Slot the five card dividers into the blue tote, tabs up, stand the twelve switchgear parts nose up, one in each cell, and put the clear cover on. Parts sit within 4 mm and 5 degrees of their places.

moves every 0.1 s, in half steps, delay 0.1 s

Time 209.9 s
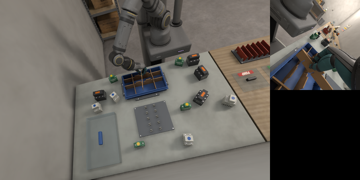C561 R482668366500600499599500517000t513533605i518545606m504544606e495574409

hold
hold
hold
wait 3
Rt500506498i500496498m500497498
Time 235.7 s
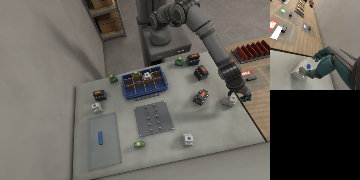C561 R601671317500600500590500456041t513513605i518566606m503566606e539591387

hold
R496512501t500507500i500494500m500494500
R497524502
R497534502i500494500m500494500
R497534500t500505500i500494500m500494500
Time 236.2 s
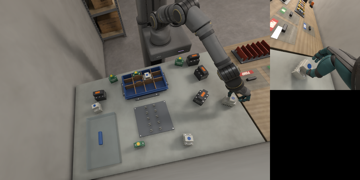C561 R601673317500600500590500456033t513517605i518562606m503562606e539592386

R497524500t500505500i500494500m500494500
Rt500499500i500494500m500494500
Rt500504499i499496499m500498499
Rt501513497i499493498m500497498
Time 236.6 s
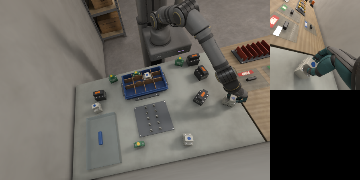C561 R601677317500600500590500456025t513519605i518557606m503557606e539594385

Rt502521494i499490496m500496497
Rt502521494m500495498
Rt502521494i500488496m500493498
R498496501t501520494
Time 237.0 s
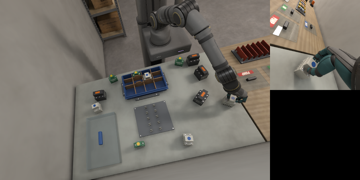C561 R600677317500600500590500456023t513521604i517556605m503556605e539594385

R497482500
R497462500
R497428500e506470525
R495402504
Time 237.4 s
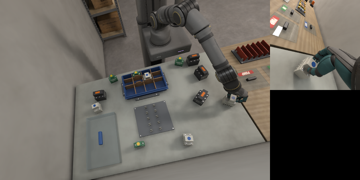C561 R600675317500600500590500456023t513521604i518556605m503556606e539593386

R475392513500496500500
R451400528500490500500
R420432543500484500500
R400464556500482500500
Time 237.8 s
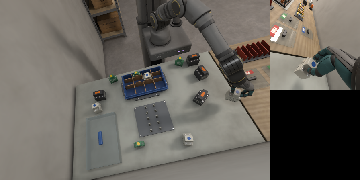C561 R597659319500600500591500458023t513521604i518556605m503556606e537585392

R390488563501478502500
R385496566501478502500
R385498566501476502500
R382500566502478499500
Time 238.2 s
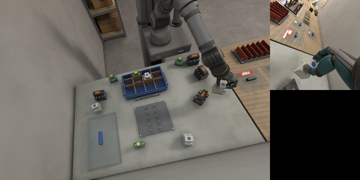C561 R580654329500600499595500468023t513521604i518556605m503557606e526575400

R382500566502478499500
R382500566503478500500
R382500566501476502500
R385500566501476502500
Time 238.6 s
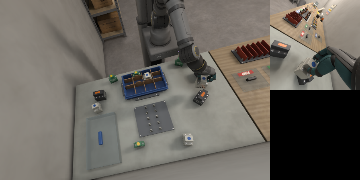C561 R561654339500600500598499480023t513521604i518556605m503557606e519570408

R385500566501476502500
R384500565501478502500
R382500566503478500500
R382500566502478499500
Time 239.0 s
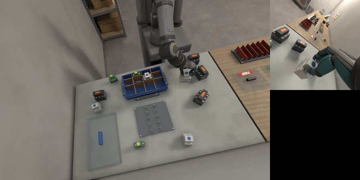C561 R542654350500600499600500494023t513521604i518556605m503557606e515567416

R385500566502476499500
R384500565501476502500
R387504562501478502500
R395508559501480502500
